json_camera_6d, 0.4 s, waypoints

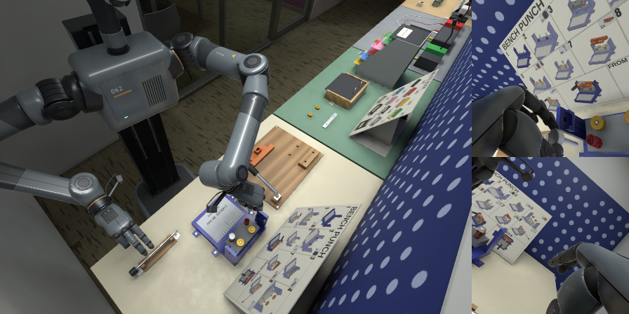R -294 250 716, 34 79 52, 66 19 -72, 96, tips 17 -13 122, 29 106 123, 6 107 125, -13 40 67. L 50 163 793, 3 45 89, -98 -14 11, 7, tips 17 -29 123, 25 -62 124, 6 -45 63, -14 -43 57. Base. Camera 874, 4 -59 -80
{"right": {"position": [-0.294, 0.250, 0.716], "rotation": [0.667, -0.586, 0.460, 0.665, 0.189, -0.723], "gripper": 0.096, "thumb": [0.017, -0.013, 0.122], "index": [0.029, 0.106, 0.123], "middle": [0.006, 0.107, 0.125], "ring": [-0.013, 0.040, 0.067]}, "left": {"position": [0.050, 0.163, 0.793], "rotation": [-0.174, 0.881, -0.440, -0.984, -0.142, 0.105], "gripper": 0.007, "thumb": [0.017, -0.029, 0.123], "index": [0.025, -0.062, 0.124], "middle": [0.006, -0.045, 0.063], "ring": [-0.014, -0.043, 0.057]}, "base": [0.000, 0.000, 0.000]}

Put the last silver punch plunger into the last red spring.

{"right": {"position": [-0.294, 0.249, 0.716], "rotation": [0.666, -0.587, 0.460, 0.665, 0.188, -0.723], "gripper": 0.096, "thumb": [0.017, -0.013, 0.122], "index": [0.029, 0.106, 0.124], "middle": [0.006, 0.107, 0.125], "ring": [-0.013, 0.040, 0.067]}, "left": {"position": [0.042, 0.183, 0.785], "rotation": [-0.176, 0.878, -0.446, -0.984, -0.142, 0.109], "gripper": 0.000, "thumb": [0.019, -0.041, 0.120], "index": [0.024, -0.050, 0.120], "middle": [0.006, -0.045, 0.063], "ring": [-0.013, -0.043, 0.057]}, "base": [0.000, 0.000, -0.001]}
